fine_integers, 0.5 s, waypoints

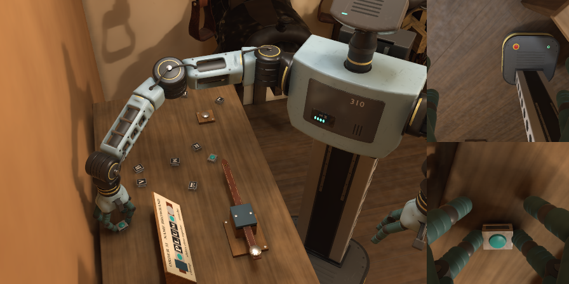R 542 -455 24, 0 0 -100, -94 33 0, 43, tips 19 -30 131, 19 30 131, -19 20 134, -19 -21 134. L 400 260 269, 0 0 -100, 0 -100 0, 112, tips 19 66 131, 19 -66 131, -19 -66 131, -19 66 131. Base. Camera 1042 191 1071, -61 -38 -70, -52 85 -1
54170,-45516,2388,18119,-25659,-2,4343,1858,-2979,13115,1857,2984,13116,-1857,2033,13384,-1857,-2128,13384,40026,26021,26887,31413,14,-44,11170,1857,6611,13104,1857,-6608,13104,-1857,-6608,13104,-1857,6614,13101,0,0,0

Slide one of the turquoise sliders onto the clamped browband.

52204,-45494,11756,18117,-25697,49,4336,1858,-2998,13118,1857,2977,13147,-1857,977,13100,-1857,-985,13103,39976,26008,26923,31412,14,-47,11170,1857,6611,13104,1857,-6608,13104,-1857,-6608,13104,-1857,6614,13101,-10,-10,-2
